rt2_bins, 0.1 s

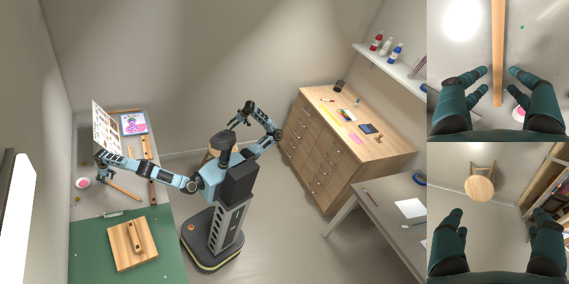R 321 -334 254, 35 1 -94, 0 100 1, 112, tips 19 -66 131, 19 66 131, -19 66 131, -19 -66 131. L 483 594 41, 0 0 -100, -44 90 0, 34, tips 19 25 131, 19 -25 131, -19 -25 131, -19 25 131. Base. Camera -738 850 1589, 52 -49 -70, -59 -80 12

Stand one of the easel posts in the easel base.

0 128 128 128 128 128 128 0 128 128 128 128 128 128 128 128 128 128 128 128 128 128 123 128 127 128 177 128 128 128 128 128 128 128 128 128 128 128 128 128 128 128
